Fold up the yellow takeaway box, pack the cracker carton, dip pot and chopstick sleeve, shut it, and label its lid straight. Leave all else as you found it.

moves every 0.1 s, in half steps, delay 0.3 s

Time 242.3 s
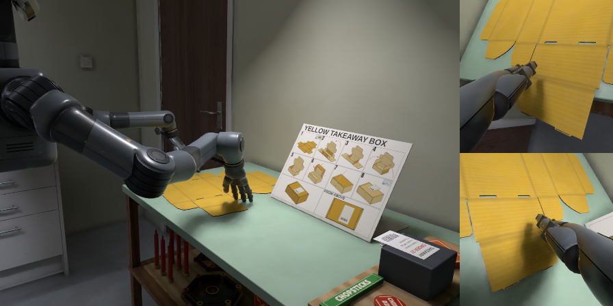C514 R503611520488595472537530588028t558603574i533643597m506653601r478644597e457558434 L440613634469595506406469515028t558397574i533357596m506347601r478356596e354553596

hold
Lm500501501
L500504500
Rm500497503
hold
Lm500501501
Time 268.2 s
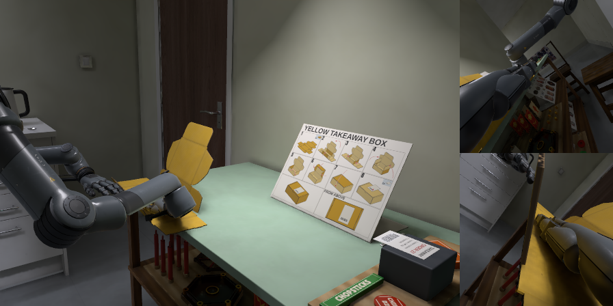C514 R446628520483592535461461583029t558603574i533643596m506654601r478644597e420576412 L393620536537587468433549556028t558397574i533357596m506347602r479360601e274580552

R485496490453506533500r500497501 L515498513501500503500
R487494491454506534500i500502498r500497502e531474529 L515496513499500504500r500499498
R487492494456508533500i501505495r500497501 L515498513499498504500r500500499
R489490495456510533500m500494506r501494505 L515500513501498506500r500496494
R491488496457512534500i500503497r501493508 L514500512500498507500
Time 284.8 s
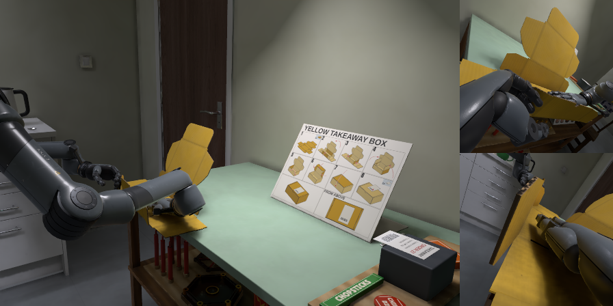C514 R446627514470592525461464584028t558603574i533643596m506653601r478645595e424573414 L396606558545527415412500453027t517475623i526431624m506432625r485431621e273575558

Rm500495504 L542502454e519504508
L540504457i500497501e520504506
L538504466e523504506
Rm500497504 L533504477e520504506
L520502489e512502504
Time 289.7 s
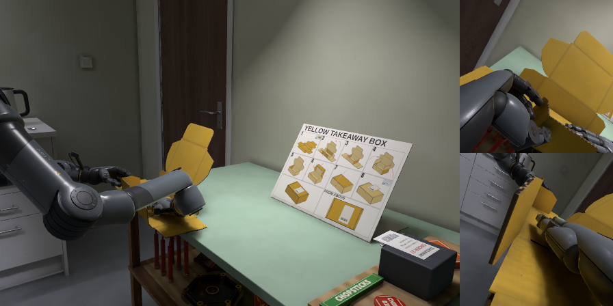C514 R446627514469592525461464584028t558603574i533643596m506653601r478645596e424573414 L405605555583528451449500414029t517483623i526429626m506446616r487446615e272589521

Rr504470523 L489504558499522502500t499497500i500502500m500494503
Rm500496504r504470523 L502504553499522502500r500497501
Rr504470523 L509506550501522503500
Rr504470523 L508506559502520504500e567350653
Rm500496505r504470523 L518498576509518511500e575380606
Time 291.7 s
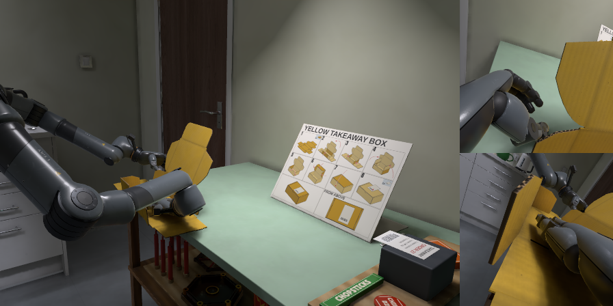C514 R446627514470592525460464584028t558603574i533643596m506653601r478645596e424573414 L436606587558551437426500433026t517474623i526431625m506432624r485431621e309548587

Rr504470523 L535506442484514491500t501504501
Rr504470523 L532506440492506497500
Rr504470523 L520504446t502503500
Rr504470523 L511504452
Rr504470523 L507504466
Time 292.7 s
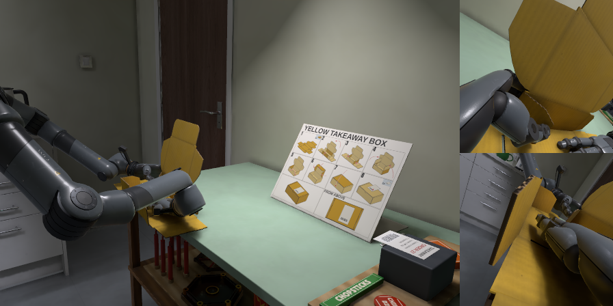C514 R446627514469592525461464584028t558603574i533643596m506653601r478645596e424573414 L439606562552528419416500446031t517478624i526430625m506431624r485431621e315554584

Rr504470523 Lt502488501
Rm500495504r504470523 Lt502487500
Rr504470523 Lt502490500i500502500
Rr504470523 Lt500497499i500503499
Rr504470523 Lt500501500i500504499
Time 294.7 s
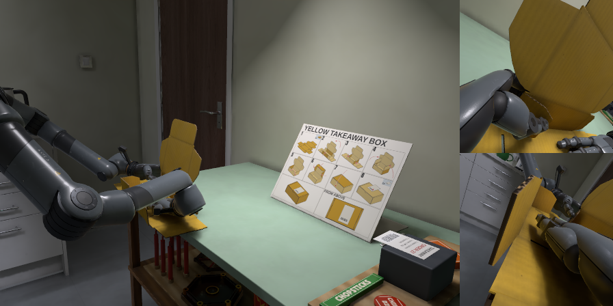C514 R446627514470592525461464584028t558603574i533643596m506653602r478645596e424573414 L439606561552528419416500446021t518469625i525432624m506431625r485431621e315554584

Rr504470523 L502504504500502500500
Rr504470523 L495502518505512503500i500501500
Rm500495505r504470523 L485498536510524507500t500501500i500499500
Rr504470523 L483498549509536504500t500501500i500499500m500499500r500499500
Rr504470523 L483502549505544503500t500502500i500498500m500497500r500497500
Rr504470523 L491502535503536502500t500503500i500498500m500497500r500496500
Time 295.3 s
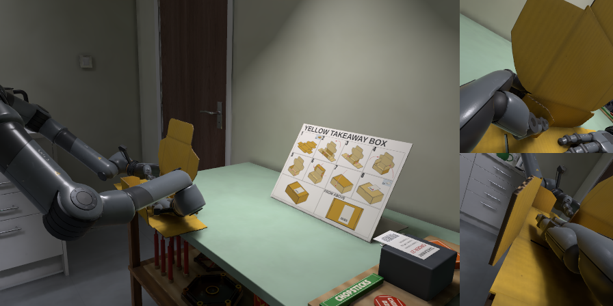C514 R446627514469592525461464584028t558603574i533643596m506653602r478645596e424573414 L435605566541532415410501457022t518470625i526430624m506431625r485431621e318547587

Rr504470523 L500502522501520503500t500503500i500498500m500497500
Rr504470523 L506504512m500500499r500500499
Rr504470523 L512504511m500502500r500502500
Rr504470523 L516506509r500504500
Rr504470523 L516506511i500501500
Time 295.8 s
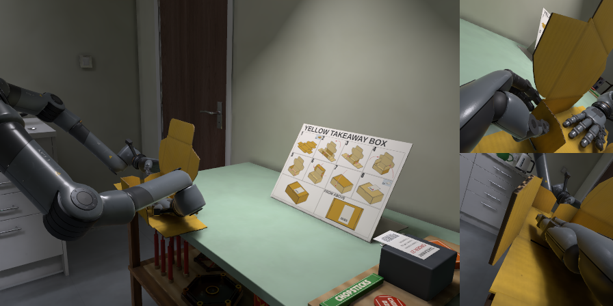C514 R446627514470592525461464584028t558603574i533643596m506653601r478645596e424573414 L433605572522534409403500477029t518473625i526427624m506427625r485428620e330542586

Rr504470523 L510504514500498500500i500502500
Rr504470523 L501504520498494499500i500503500
Rr504470523 L485504536500486500500i500503500
Rm499496505r504470523 L469502552503478502500t500504499m500501500
Rr504470523 L443496561511470505500t499503499i500502500
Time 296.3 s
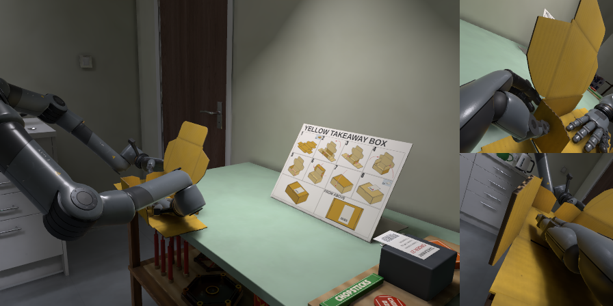C514 R446627514469592525461463584028t558603574i533643596m506653601r478645596e424573414 L434605574524534409403500475027t518473625i526429624m506429625r485431620e332543585

Rr504470523 L422488556520468506500i500501500r500499500
Rr504470523 L422478529537486499500m500501499
Rr504470523 L432476497556510493500
Rr504470523 L438482477564520486500
Rm499496504r504470523 L437490471561520482500
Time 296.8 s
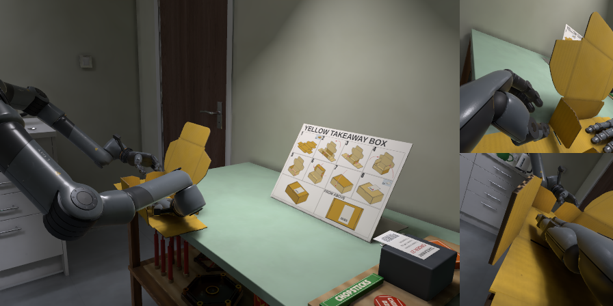C514 R446627514470592525461464584028t558603574i533643596m506653602r478645596e424573414 L416601587541552425410509457028t517476624i525432624m506431625r485431620e307533591

Rr504470523 L435496467556516478500
Rr504470523 L435500467550510476500
Rr504470523 L441508466541504475500e417508469
Rr504470523 L445516467534500475500e426518466
Rr504470523 L449526465531498473500e431528462
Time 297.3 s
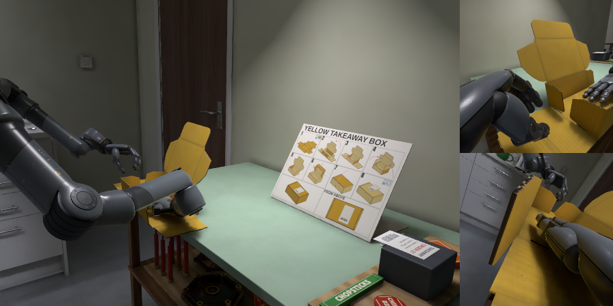C514 R446627514469592525461464584028t558603574i533643596m506653601r478645596e424573414 L400599580544577453410539480028t517476624i525432624m506431624r485431620e283529587

Rm499496505r504470523 L442546460533498467500e434550454
Rm499496505r504470523 L435566457535496461500e440564449
Rm499496505r504470523 L427586452535494453500
Rm499497504r504470523 L429596448532496450500
Rm499495504r504470523 L454570461521500466500
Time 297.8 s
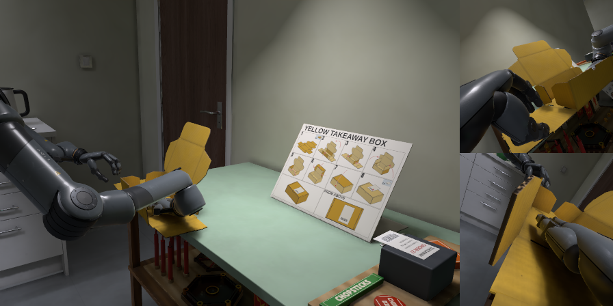C514 R446627514469592525461464584028t558603574i533643596m506653601r478645596e424573414 L384608570566572478426567496028t517476624i525432624m506431624r485430620e264538576

Rm499494506r504470523 L485530483
Rm499495505r504470523
Rm499496504r504470523
Rm499496504r504470523 Lt500502499i500497500m500498500r500498501
Rm499496504r504470523 L503504502500500500500t500507499i501492500m500492500r499492501
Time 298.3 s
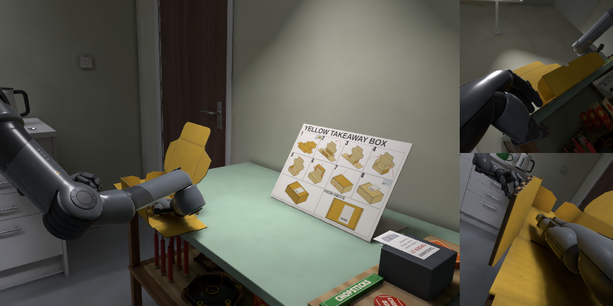C514 R446627514469592525461464584028t558603574i533643596m506653601r478645596e424573414 L373620562582556489445583507028t517476624i525432624m506431624r485430620e260551568

Rm499496504r504470523 Lt500513500i501487500m500487500r499488500
Rr504470523 Lt500516500i502484500m500485500r499485500
Rm499496505r504470523 Lt500517500i502483500m500483500r498483500
Rm499495505r504470523 Lt500515500i501484500m500482500r498483500
Rm499496505r504470523 Lt500514500i502484500m500482500r498483500
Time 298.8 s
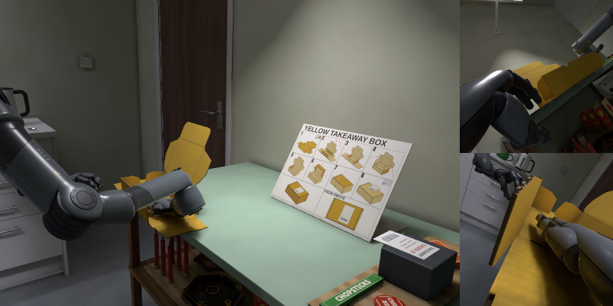C514 R446627514470592525461464584028t558603574i533643596m506653601r478645596e424573414 L373620562582556489445583508058t517491623i527415625m506416624r484415621e260551568

Rm499496505r504470523 Lt500513499i501487499m500486500r499490500
Rm499496505r504470523 Lt500510499r499493500
Rm499496505r504470523 Lr500496499
Rm499496504r504470523
Rm499495505r504470523 L505504503
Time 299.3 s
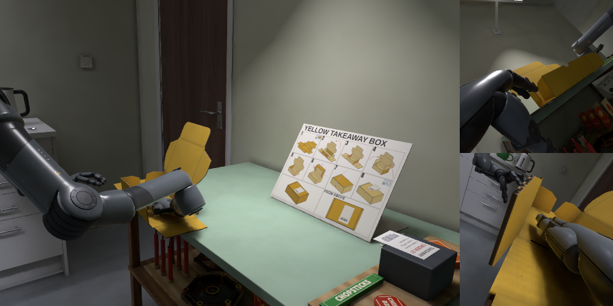C514 R446627514470592525461464584028t558603574i533643596m506653601r478645596e424573414 L373620562582556489445583508096t517511623i529395624m506394625r482396622e260551568

Rm499496504r504470523 L521536488499496497500
R502538494m499496504r504470523 L544582467497488493500
Rm499496504r504470523 L558586469497488491500
Rm499496505r504470523 L558562489498492492500
Rm499496505r504470523 L561536513498498492500
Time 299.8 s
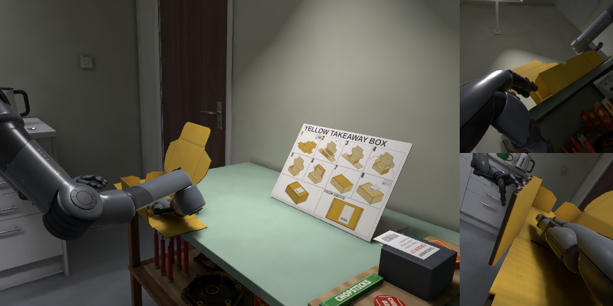C514 R446627514470592526461464584028t558603574i533643596m506653601r478645596e424573414 L377628558584553492447585505096t517513622i529394624m506393625r482393621e263561564

R500538493m499495505r504470523 L566518528498504489500
Rm499496504r504470523 L550492530500512493500
Rm499496504r504470523 L523464523502518501500e515470545
Rm499496505r504470523 L506442519502528511500e500436563
Rm499495505r504470523 L504428522502540518500
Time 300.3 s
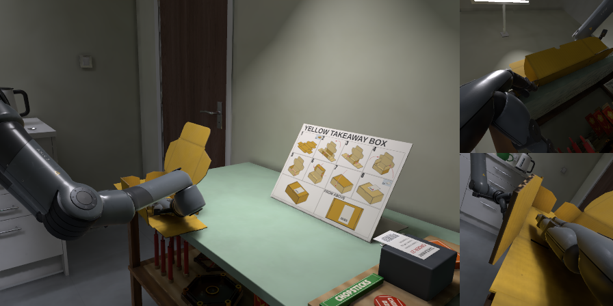C514 R446627514470592526461463584028t558603574i533643596m506653601r478645595e423573414 L393634560589545489456589506096t517513622i529394624m506394625r482393621e278574562

Rm499495505r504470523 L508428523507548525500m500496499
Rm499495505r504470523 L514432522513552531500
Rm499496505r504470523 L521436522518552534500i501492498m500499500
Rm499495505r504470523 L530442523521548536500i501492497
Rm499495505r504470523 L538442526523548533500i501492497m500501500
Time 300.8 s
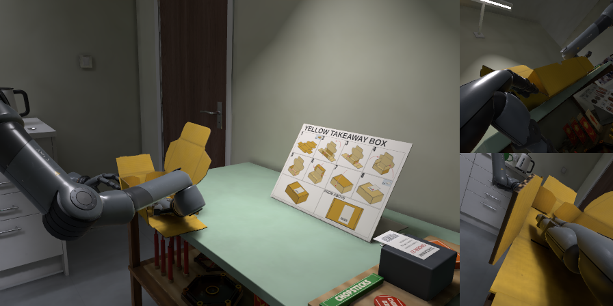C514 R446627514470592526461463584028t558603574i533643596m506653601r478645596e424573414 L392619564571561465446579528096t517513622i528400625m506392625r482393621e282552580

Rm499495505r504470523 L542438531525552527500
Rm499495506r504470523 L545448526516544519500i501493497
Rm499495506r504470523 L553462515506530509500i500496498
Rm499495506r504470523 L561474496497518501500
Rm499495505r504470523 L566482482492510497500i500497499
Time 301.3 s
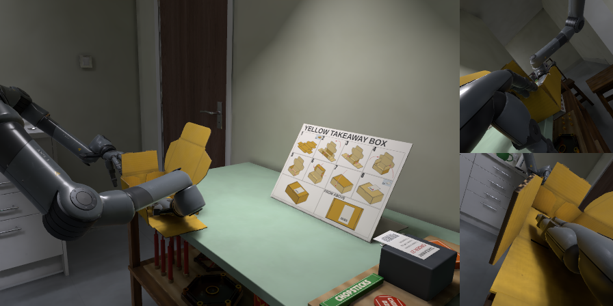C514 R446627514470592526461463584028t558603574i533643596m506653601r478645596e423573414 L400603571535583456449556566096t517513622i529393623m506393625r482393621e301535590

Rm499495505r504470523 L565488472491504496500
Rm499495505r504470523 L563492468492502497500i500499500m500496500
Rm499495505r504470523 L549498475495500497500i500502501m500494500
Rm499495505r504470523
Rm499495506r504470523 Lm500497500
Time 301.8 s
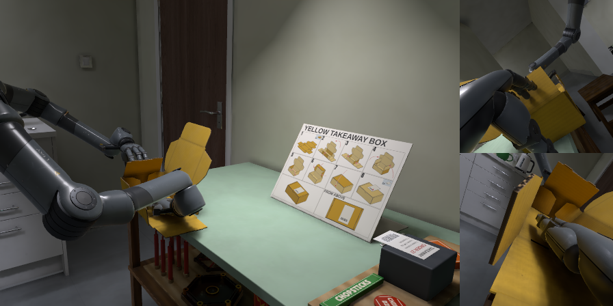C514 R446627514470592526461463584028t558603574i533643596m506653601r478645596e423573414 L415597566532580449457560567096t517513622i529391622m506396625r482393621e316539590

Rm499495506r504470523 Lm500498499
Rm499495506r504470523 L506506502
Rm499495506r504470523
Rm499495506r504470523 L506506502
R500536493m499495505r504470523 L507508500t500496501i500505501m500506500r501506500
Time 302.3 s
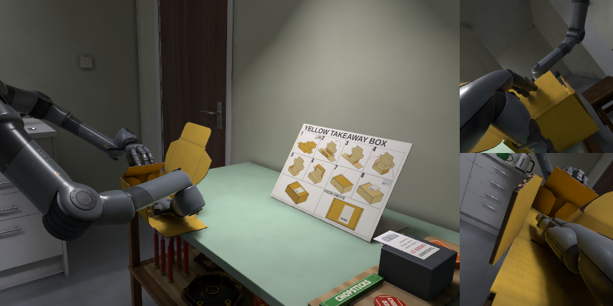C514 R446627514470592526461463584028t558603574i533643596m506653601r478645596e423573414 L417597564534579448458562566096t517513622i529394623m506391624r482393621e318540589

R500530493m499496504r504470523 L511512498499500502500t500490502i499510502m500512501r501512500
R500528493m499496504r504470523 L515514496t500489501i499512501m500514501r501513500
Rm499495505r504470523 L513514495499500502500t500487500i499512500m500514501r501513500
Rm499496505r504470522 L512512494t500489500i499511500m500513501r501513500
Rm499496504r504471522 L510512492497500501500t500488500i499511500m500512500r501513500
Rm499496504r504471522 L510512492t499486500i499512500m500512500r501512500
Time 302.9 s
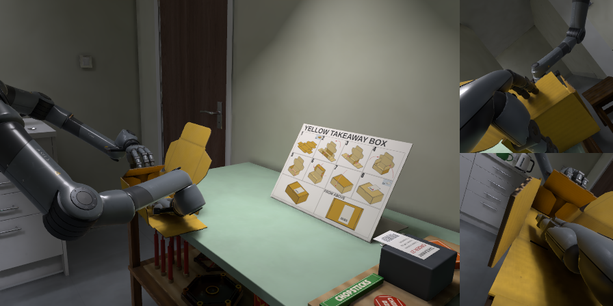C514 R446626514469592525461464585028t558603574i533643596m506652602r478645596e424573414 L419598563533578447458562566082t517502624i528405625m506401624r483406621e319541589

Rm499497503r504471522 L509514494t500488500i499511500m500512500r500505500
Rm499497503r504471522 L509514497500500500500t500497500i499510500m500512500r500505500
Rm499497503r504471521 L509514497t500498500i500500499m500504500r500500501
Rm499497503r504471522 L509512497500500500500t500498500i500498500m500498500r500499500
Rm499497503r504472522 L509512497t500499500i500503500m500502500r500501500
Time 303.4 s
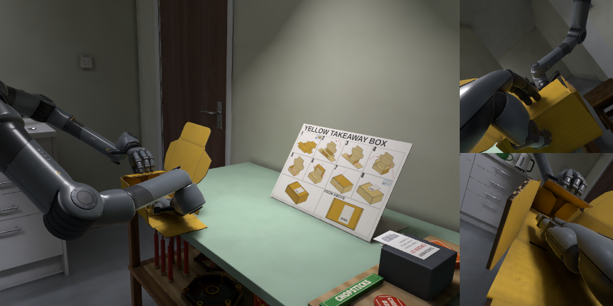C514 R446626514469592525461464585028t558603574i533643596m506652602r478644597e424573414 L420599560534577446458564565048t517483624i527420625m506416625r485422621e321543588

Rm499498502r504472521 L511512495497500501500t500496499i499507499m500504499
Rm499498502r504472521 L510514492i499507499m500505499r500501500
Rm499498503r504472521 L509516494i500504500r500501500
Rm499498503r504472521 L509516494t500495500m500502500
Rm499498502r504472521 L509518494503500502500
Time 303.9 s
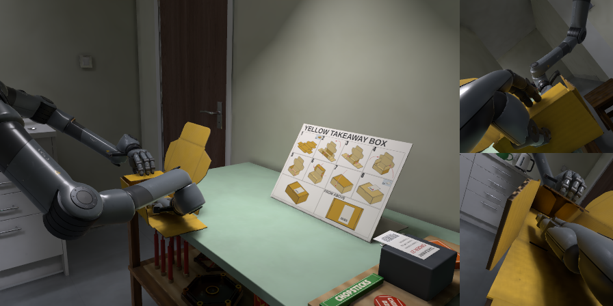C514 R446626514470592525461464585028t558603574i533643596m506652602r478644597e424573414 L421600559535576445459565564046t517484623i526422624m506419625r485424621e321544587

R503534492m499499501r504472521 L509518497e507496500
Rm499499501r504472521 L509520497502500504500
Rm499499501r504472521 L508520498502500504500
Rm499499501r504473521 L507520497504500505500
Rm499499501r504473521 L506520499504500505500
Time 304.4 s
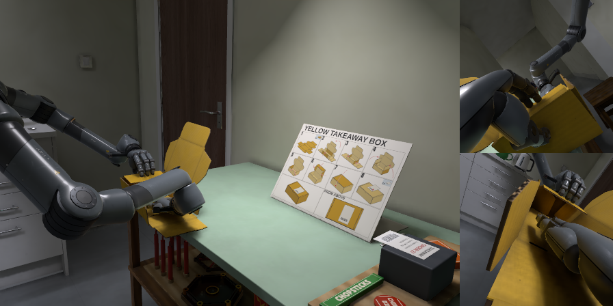C514 R446626514470592525461464585028t558603574i533643596m506652602r478644597e424573414 L421601559534577447458563565045t517482623i526422625m506420625r485424621e322543588

Rm499499501r504473521 L506520499
R502534494m499499501r504472521
Rm499499501r504472522 Lt501499500i500504500r500502500
Rm499499501r504472522
Rm499499501r504472522
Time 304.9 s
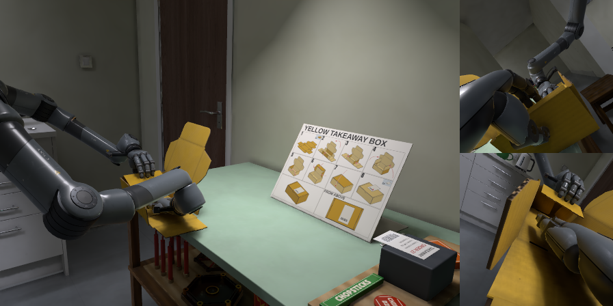C514 R446626514470592524461465585028t558603574i533643596m506653602r478644597e424573414 L421602559533579449457561567042t517481623i526422625m506421624r485424621e322542588

Rm499499501r504472522
Rm499499501r504472522 Lt501498500
Rm499499502r504471522 L507516497
Rm499499502r504471522 L507518497
R501526488479500502500m499498502r504471522 L507520497
R500508476479498502500m499500500r504471522
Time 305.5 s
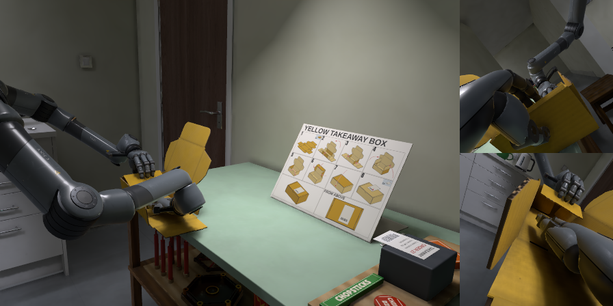C514 R446626514470592524461465585028t558603574i533643596m506653601r478645596e424573414 L421602559533579449457561567042t517481623i526423625m506421624r485425621e322542588

R506496460480496501500m499500500r504472521
R519492445482494497500r504473520
R535494432487496494500r504475517 L505514496503500502500
R555498417492498487500m500500499r503481512 L507514497
R566500405495500482500r503484510
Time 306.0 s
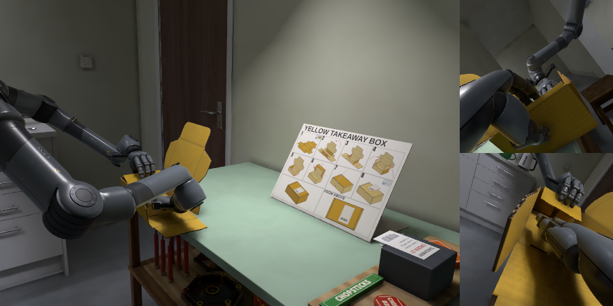C514 R447623508471594520458469585028t558603574i533643596m506653602r479636605e425570409 L421603560533579448457561567042t517481623i526422625m506421624r485424621e322543588

R567498400495502482500r502491506e497464444 Lt500499500
R555492399495504489500r502495504e494462442 L503514499t499499500
R540482394495510494500r501499501
R518476396496516499500r501503498
R497472403497522501500r499511492
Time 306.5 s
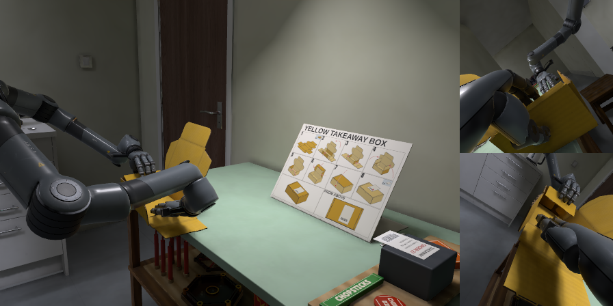C514 R463619482484597520455475586028t558603574i533643596m506653601r480625614e424562395 L421603559532579448458561567042t517480623i526422625m506421624r485424621e322542588

R474474414499526502500r499515488
R453478424501526503500r499513488
R435482433502528504500r499509491
R420484440505528503500e386472426
R423486449503526502500e383488444
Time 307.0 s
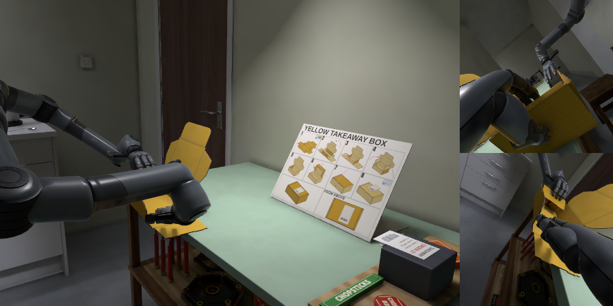C514 R459612460489597522473476593028t558603574i533643596m506653601r479640602e410550372 L422603559532579449458561567043t517481623i526422625m506421624r485424621e322543588

R456494469502516501500e428492470
hold
hold
hold
hold
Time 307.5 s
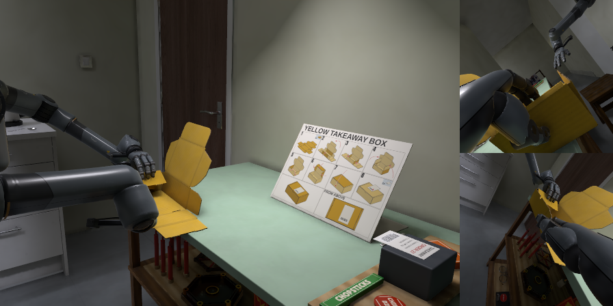C514 R444609449492596526490473596028t558603574i533643596m506653601r478645597e389545360 L421603559532579449458561567043t517481623i526422625m506421624r485424621e322543588

hold
hold
R501504503
hold
R502502501
hold
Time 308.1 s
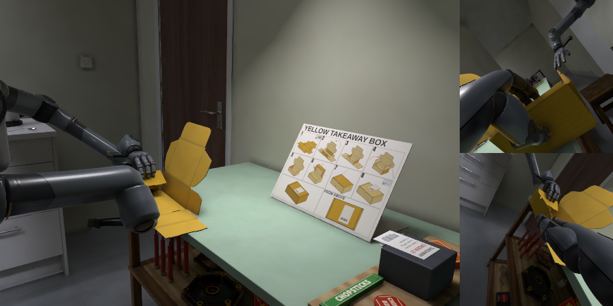C514 R445609449492596526489473596028t558603574i533643596m506653601r478645597e390545360 L422603559532579449458561567043t517481623i526422625m506421624r485424621e322543588

hold
Rt506497502i500498503m500499501
Rt521476515i499492510m500492509r500497503
Rt519447533i497477520m500481516r501490510
Rt492421544i496469522m500466519r503476518
Rt447411534i497478514m500467513r503470519
Rt445436516i499488506m500476507r502482511
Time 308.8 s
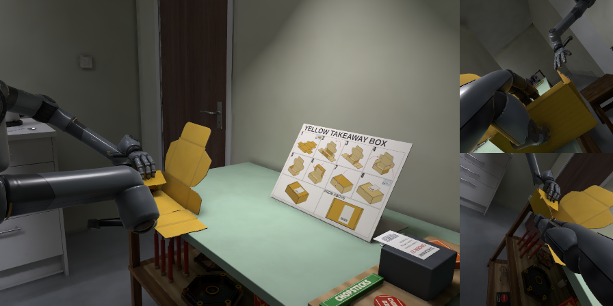C514 R445609449492596526489473596036t572590582i533638603m506648607r478642599e390545360 L421603559532579449458561567043t517481623i526422625m506421624r485424621e322543588

Rt462470503m500488503r501486506
Rt487485497m500495501
Rt492496499i500498501m500497500r501493501
R503490509503516524500t495500500m500499500r500495500
R505474521505540557500t496507501i500496501m500498500
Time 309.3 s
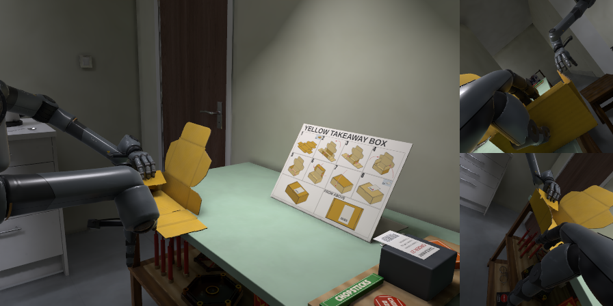C514 R445609449492596526489473596096t523493624i529607623m506608625r482610621e390545360 L422603559532579449458561567043t517481623i526422625m506421624r485424621e322543588

R509470528507552571500t498500500i500498501m500497500
R513472534510554570500e512498504
R517478536510552563500t500496499e509496501
R520482538511550554500e506496502
R523486540511546544500
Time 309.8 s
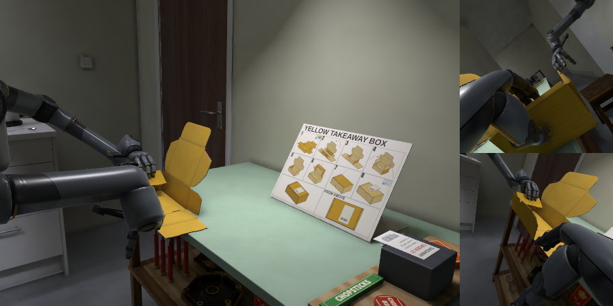C514 R444604454464586536528473592094t517492623i529601625m506604624r482604621e392545361 L422603559532579449458561567043t517481623i526422625m506421624r485424621e322543588

R526488543511542537500
R530492545512538528500
R531496546511536520500
R536500549511530512500
R545502555510526502500e536506518
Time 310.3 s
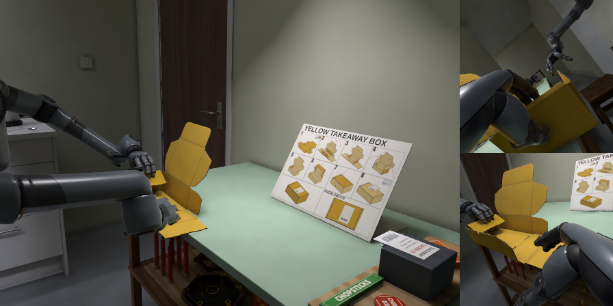C514 R450598466452561563572487568096t517490623i529602625m506603624r482604621e395545362 L421603559532579449458561567043t517481623i526422625m506421624r485424621e322542588

R565508564510528490500e556506529
R588514573509532477500e579500545
R595518578506532470500e596488559
R587522575500528468500e596484569
R551522567500520476500e574490561
